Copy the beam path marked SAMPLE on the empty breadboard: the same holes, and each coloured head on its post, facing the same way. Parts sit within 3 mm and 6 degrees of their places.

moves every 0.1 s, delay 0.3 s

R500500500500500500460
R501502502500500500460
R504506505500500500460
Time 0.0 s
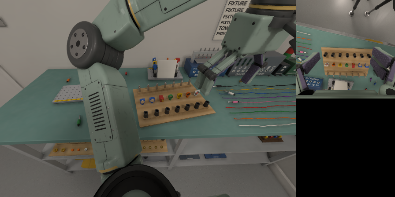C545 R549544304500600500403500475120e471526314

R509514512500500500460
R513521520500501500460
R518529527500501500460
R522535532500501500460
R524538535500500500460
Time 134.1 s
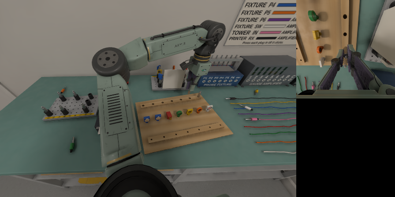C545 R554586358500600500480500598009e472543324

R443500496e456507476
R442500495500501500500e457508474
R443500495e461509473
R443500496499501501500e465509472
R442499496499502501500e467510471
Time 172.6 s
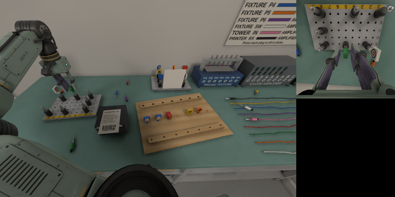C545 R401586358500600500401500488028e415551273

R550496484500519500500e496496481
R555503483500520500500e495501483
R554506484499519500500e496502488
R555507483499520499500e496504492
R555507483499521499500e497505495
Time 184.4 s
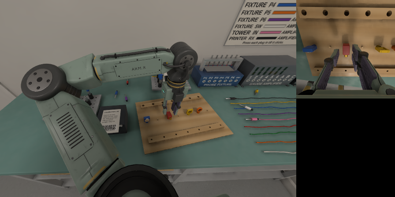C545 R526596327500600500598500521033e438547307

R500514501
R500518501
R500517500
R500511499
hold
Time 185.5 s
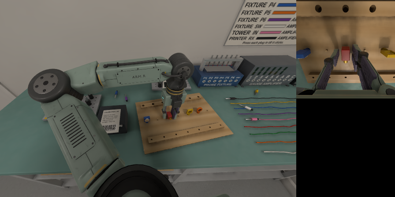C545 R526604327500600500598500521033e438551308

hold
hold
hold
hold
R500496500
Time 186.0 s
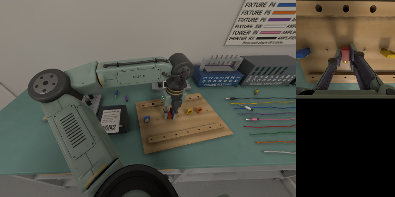C545 R526604327500600500598500521019e438551308

R500491500e502493498
R498480501500498500500e501488495
R493468501500493500500e498483489
R482462500500488500500e490484481
R466463500499486500500e481488471
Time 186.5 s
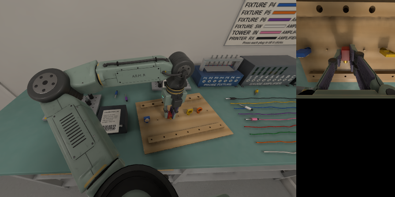C545 R526602327500600500598500521019e438550308

R453470501499484500500e472495463
R444481502499484501500e469503460
R442491502500484501500e469508458
R440495502500484501500e471511457
R439496501500484501500e475511457
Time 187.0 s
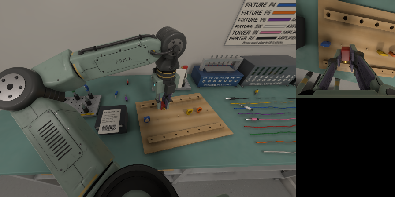C545 R513585327501600500591499540019e430544296

R441496501499484501500e479508457
R440497502499484501500e486495451
R439497502500484501500e490493452
R440496502500484501500e491500460
R441497502500484501500e492506468
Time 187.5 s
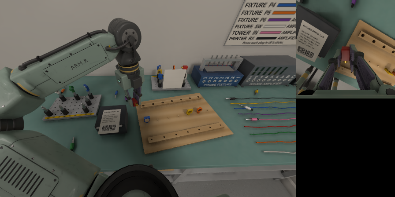C545 R483582328501600500576499565019e416549274

R440497502500484501500e497497468
R439496501500484501500e502488468
R440496501500484501500e502491474
R439497502500483501500e500499482
R439497503500483500500e499502489
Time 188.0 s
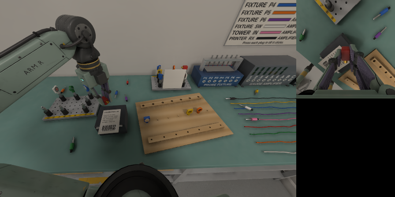C545 R452580329501600500555500584019e412548253

R439497502500484501500e500501493
R440496502500484501500e500500497
R440496502500484501500e500500502
R440497502500484501500e500500506
R441499503500484502500e501500509
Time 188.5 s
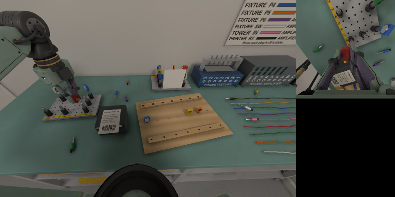C545 R421578330501600500528500596019e413546245

R443502503500485502500e500501513
R449506502500487501500e499504515
R462510502500489501500e499505510
R479512502501493501500e499504503
R491510502500496501500e499504501
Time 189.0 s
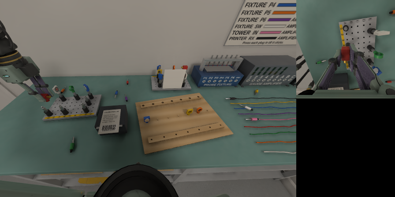C545 R390577330501600500500500600019e413546249

R497505501500498501500
hold
hold
R501506500
R501511500
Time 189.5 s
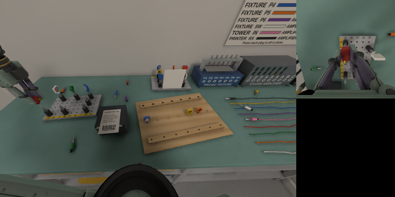C545 R379581331500600500488500599019e412548252

R500512500
R500509500
R500506500
R500505500
R500507500
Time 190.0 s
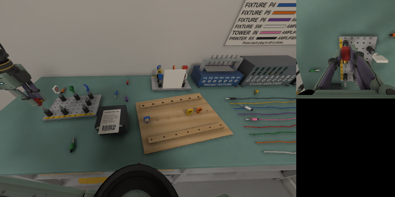C545 R379584331500600500488500599019e411550251

R500508500
R500506500
hold
hold
R500501500500500500512
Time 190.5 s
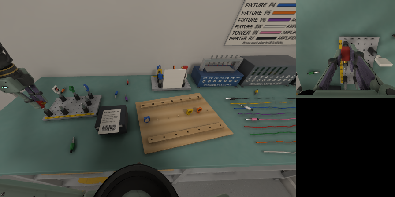C545 R379588331500600500488500599019e410552250

hold
hold
hold
hold
hold
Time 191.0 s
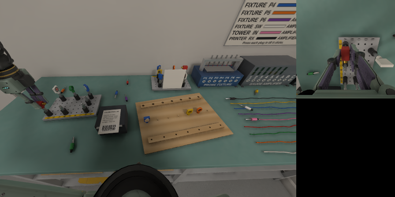C545 R379589331500600500488500599025e410553250

R500497500
R500491500
R505483500e504489502
R513476500e505485501
R527477500e505486496
R544486501e503490490
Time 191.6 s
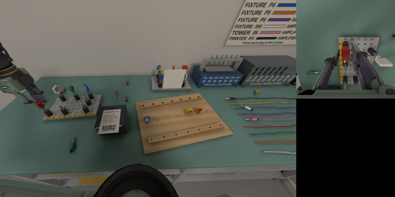C545 R379587331500600500488500599031e411552250

R554496501500499500500e502494488
R558501501500499499500e501497489
R561504501500499499500e502496492
R560505501500499499500e502495496
R560505501e502495500
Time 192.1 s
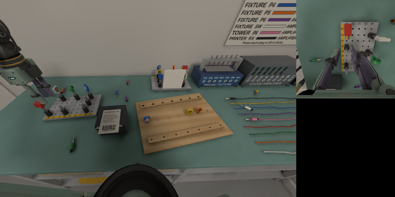C545 R396579331499600500487500599031e413546247

R559504501500499499500e503493503
R560505500e503493506
R560505501500499499500e504491510
R559504501e505490514
R560505501500499498500e502498522
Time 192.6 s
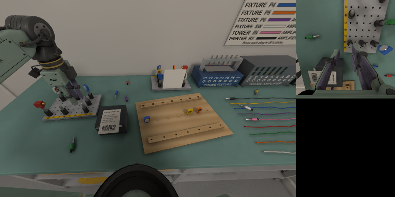C545 R427581331499600500486500599031e414543245

R560505501500499498500e500505528
R561505502500499499500e503502532
R560505501500499499500e504505538
R560504501500499499500e508501540
R559505501500499499500e510502543
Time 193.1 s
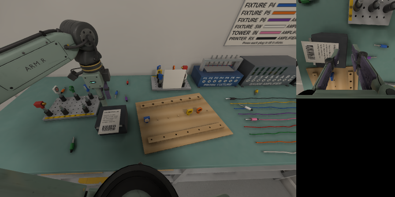C545 R457583332499600500484500599031e415540254

R559504501e514501545
R559504501500499499500e518505550
R560505501e523504551
R560505501500499499500e527506553
R559504501e532504550
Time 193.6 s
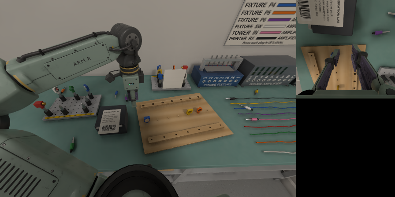C545 R488586332499600500483500598031e420541275

R559504501500499499500e536500546
R559505501e541505546
R559505501500499499500e544503542
R559507501e547501537
R556508501501499499500e547507535
